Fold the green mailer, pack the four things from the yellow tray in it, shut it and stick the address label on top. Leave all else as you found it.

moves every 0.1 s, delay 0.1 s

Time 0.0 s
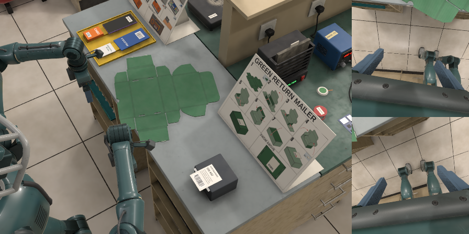C554 R457807417500600500538500408110e466761344 L410814507500600500538500408110e336772509

hold
B500501500
B501504500
B502507500
B503511500
B503515499
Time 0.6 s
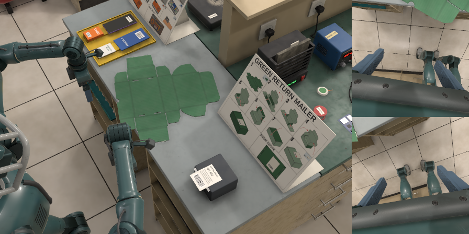C554 R457807419500600500538500408110e466761346 L410814509500600500538500408110e336772511

B504519499
B505522499
B506526500
B507529500
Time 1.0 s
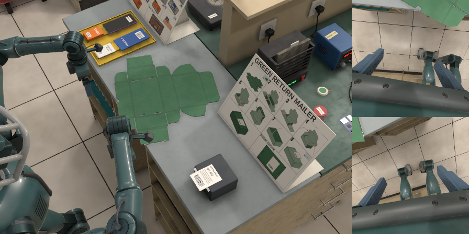C554 R455807427500600500538500407110e464761355 L409814517500600500538500407110e335772520

B508531499
B508533499
B508535499
B509537499
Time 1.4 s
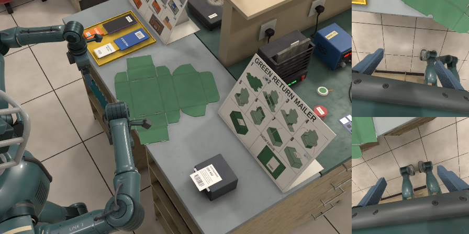C554 R453808440500600500538500407110e462761368 L407814531500600500538500407110e333772534

B509538499
B509539499
B510541499
B510541499
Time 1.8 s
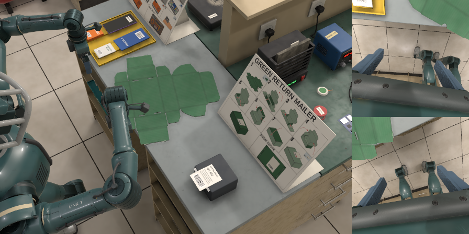C554 R451807456500600500537500407110e459761385 L405814547500600500537500407110e330772551

B510541499
B509540499
B509539499
B509538499
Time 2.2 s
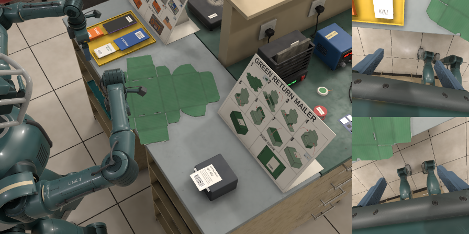C554 R448807473500600500537500407110e456761401 L402814564500600500537500407110e328772568

B509537499
B509535499
B508533499
B507531499
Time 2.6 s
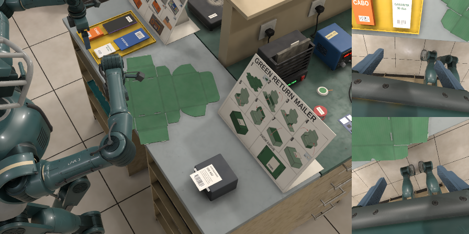C554 R446807488500600500537500407110e454761416 L400814579500600500537500407110e326772583

B506528499
B506525499
B505521499
B505518500
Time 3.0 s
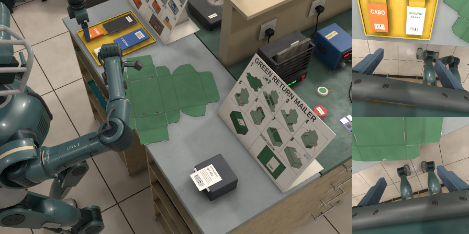C554 R444807499500600500537500407110e452761427 L399814591500600500537500407110e325772594

B504515500
B503511500
B501507500
hold
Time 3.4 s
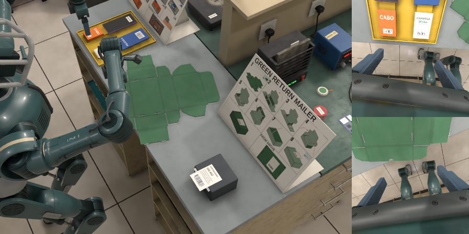C554 R443808505500600500537500407110e451761432 L398814596500600500537500407110e324772599

hold
hold
hold
hold
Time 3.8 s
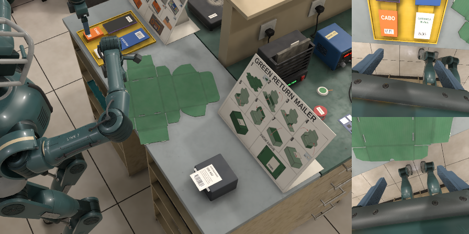C554 R443807505500600500537500407110e451761432 L398814597500600500537500407110e324772599

hold
R499500500
R497501502501502502500
R493501505503504504500
R489502509504506507500e500500499
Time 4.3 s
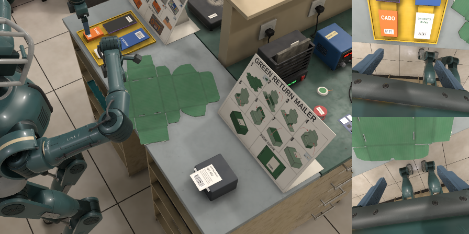C554 R442808506498600502534502406110e451762432 L398814597500600500537500407110e324772599

R484501512506508510500e500499498
R480500515507511513500e500499498
R476498517508514516500e501501498
R473496520508517519500e501501498
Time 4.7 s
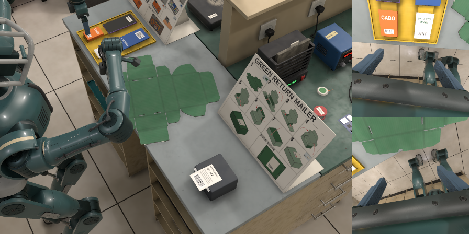C554 R434808512481597513518516403110e451762431 L398814597500600500537500407110e324772599

R471493523508520522500e501501497
R470488526508523526500e501502497
R471482529507526529500e501502497
R474476532506529533500e501502497
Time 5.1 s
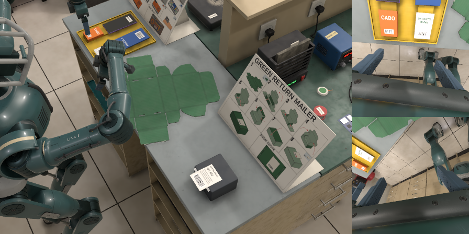C554 R422803523456584533478526406110e452762430 L398814597500600500537500407110e324772599

R479471534504531536500e501502496
R486466535502534540500e502503496
R496462536500536544500e502503495
R508462536498537547500e502503495
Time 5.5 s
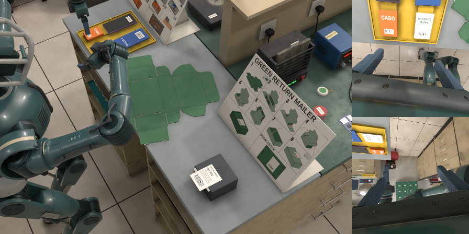C554 R416790537441552561429502430110e452763429 L398814597500600500537500407110e324771599

R521463536496538550500e502505496
R534466533494539553500e502504495
R546473529493540554500e501502495
R557482523493540556500e501502495
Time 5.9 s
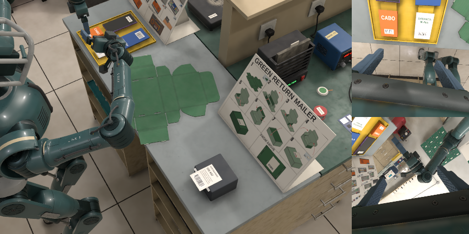C554 R429776551458518589424439477110e453764428 L398814597500600500537500407110e324772599

R565494516493540557500e502504495
R572507507493541558500
R575518498494542558500
R576528487495543557500
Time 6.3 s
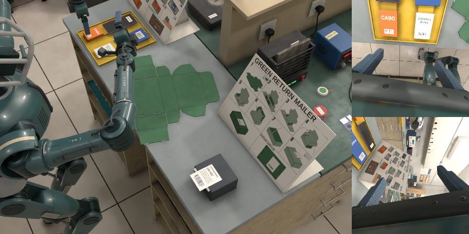C554 R457777555504511599493401511110e453766426 L398814597500600500537500407110e324771599

R575534477497544555500e501503495
R570538468499544553500
R564539460501545551500
R554542454502545548500e503511494
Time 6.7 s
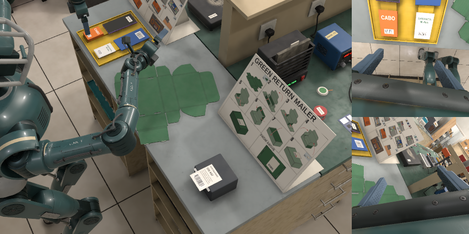C554 R486792542547534582567427491110e454769423 L398814597500600500537500407110e324772599

R544543450502544545500e502508494
R530543449502542541500
R519541449501540538500
R509539451499538535500
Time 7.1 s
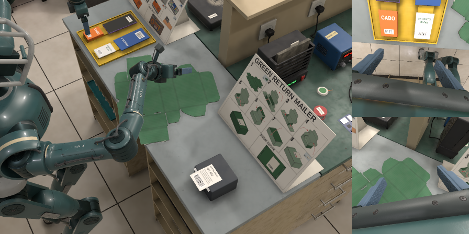C554 R500810521557565550578476442110e455773420 L398814597500600500537500407110e324772599

R500534455498535531500
R493530459497531528500
R489525462497528525500
R488520467496524521500
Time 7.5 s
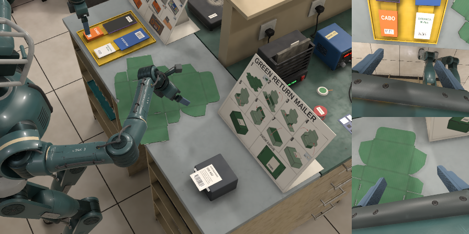C554 R498823504542587524548501412110e456776418 L398814597500600500537500407110e324772599

R487515473495520518500
R487512478496517515500
R489508482496514512500
R492506487497510509500
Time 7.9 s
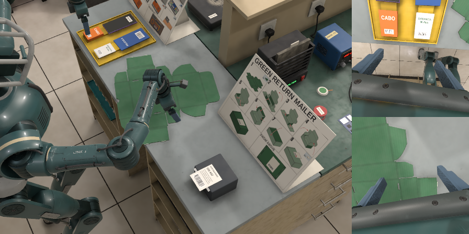C554 R493828494526596510524504403110e456778417 L398814597500600500537500407110e324772599

R495503492498506506500
hold
R499500499
hold
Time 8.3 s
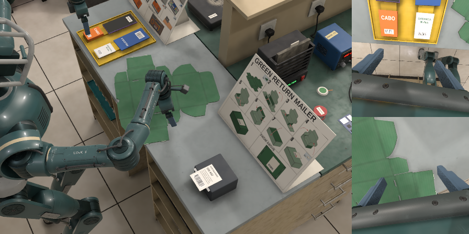C554 R491829492521597508518504402110e456778417 L398814597500600500537500407110e324772599

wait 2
R500515500500500500460 L521508494500501498460
R500530500500500500460 L542517488501503496460
R501539499500500500460 L554522485501504496460e543487500
R501534499500500500460 L555522485500504495460e545490498
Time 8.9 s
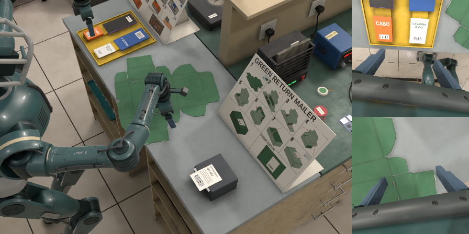C554 R491837492521597507518504402096e457783417 L409818594503600501534500406094e335767599

R500521500500500499460 L554522484500504495460
R500509501500500500460 L553521484501504495460
R500501500500500500460 L554521484501504495460
R499499500500500500460 L554521485500504494460
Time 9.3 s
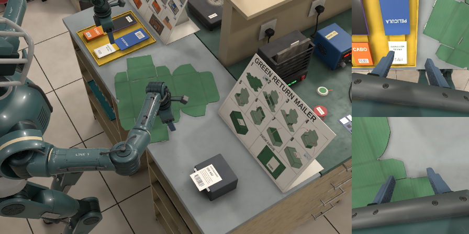C554 R492844492521597507518503402060e457785417 L430827587508600501529498404058e354765596

R500499500500500500460 L553521485500504494460
R500500500500500500460 L553521485501503495460e545506483
R500500500500500500463 L554521485501503495464e546509480
L554521484501504495500e546512477
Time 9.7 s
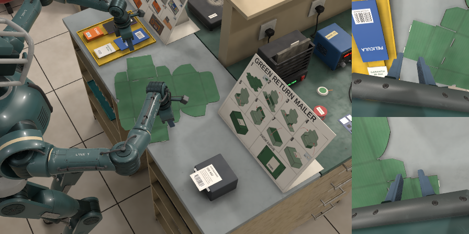C554 R491844492521597507518503402024e457785417 L452836581515599501524497403022e373768590

L553521485501504494500e543517476
L550520485500504495500e540519474
L533513490500502496500
hold
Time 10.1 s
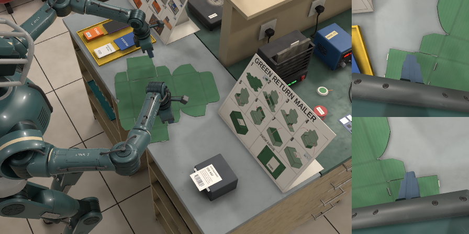C554 R491844492522597507518503402000e457785417 L471843576521598500519496402000e386774582

hold
hold
R502513500500500499500 L503513502500500499500
R504525501500500498500 L505525502501500498500
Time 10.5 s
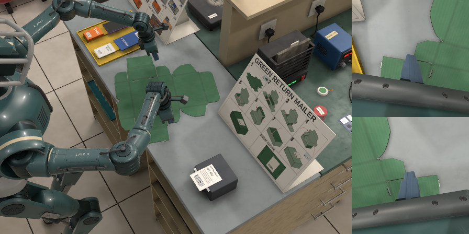C554 R492844492522597507518503402000e457786417 L474845575523597501518496402000e389776580

R503525502500500498500 L503526501
R500516502 L501516499500500499500
R496507503 L498507496
R494505503 L496503493
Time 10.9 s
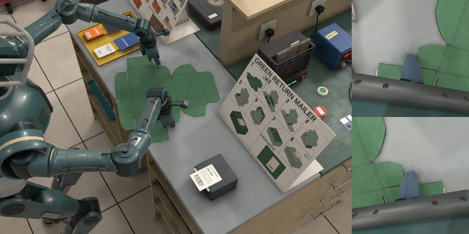C554 R493852492524597507518503402000e457789418 L475853575525597501518496402000e389780580

R495505499500498503500 L493503489500498502500
R498505494500495505500 L491503484499496504500
R501505489499494506500 L490503481498495505500
R504505485498495505500 L490503478497496505500e503494496
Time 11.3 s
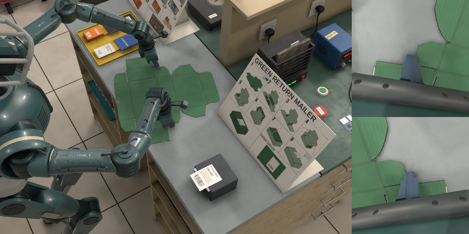C554 R492852492521597508522504403000e457790416 L473853572523597502522497403000e389778580

R505505485498495505500 L490503477497496505500
R506505485498494505500 L490503476497495505500
R506505486498494505500 L491503477497495506500
R506505486498495505500 L492503476497495505500
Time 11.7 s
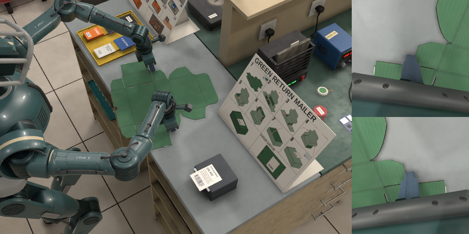C554 R494852487514599508529503404000e457790414 L468853565517599502530497405000e390776579

R506505486498495505500 L492503476497495505500
R505505486499494504500 L492503477497496505500
R504505490499496503500 L495503483
R503504494 L498502490
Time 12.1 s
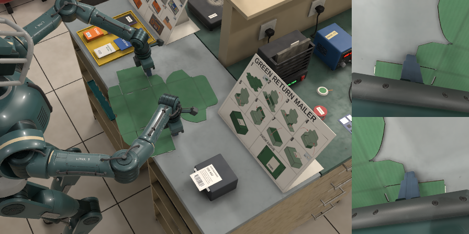C554 R496852482508599507536504407000e457791412 L465854558510599501536498407000e391775577

R505497496 L502495498
R506489496 L504488503497498501500
R491480501 L506487505491489503500
R470478507500500498540e500486490 L506492504483480506500
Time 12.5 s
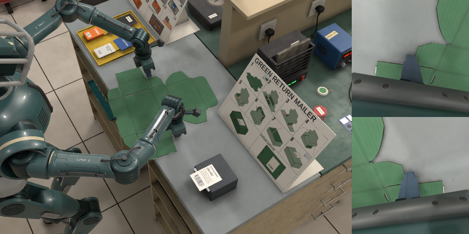C554 R497850480507600506536503407000e457789411 L466851558509600499538495408000e391775577

R458483510501500494500e499487487 L507497503478475508500
R457491509503500490500e498489485 L509497502477474508500
R457498508505500487500 L509497501478474508500
R456500509506500484500 L509496501478474508500
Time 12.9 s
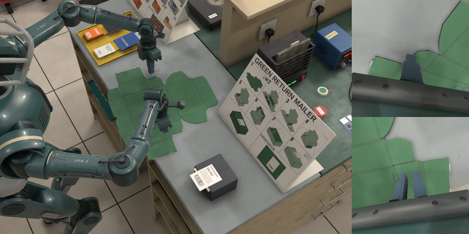C554 R481844484517598509536502407023e456785405 L469849559503596471569476431000e394783576

R456501510506500483500 L510495502479474508500
R456501510506500482500 L510495503479474508500
R456502509506500482500 L511495502478474507500
R456501509507501482500 L512495503478474507500
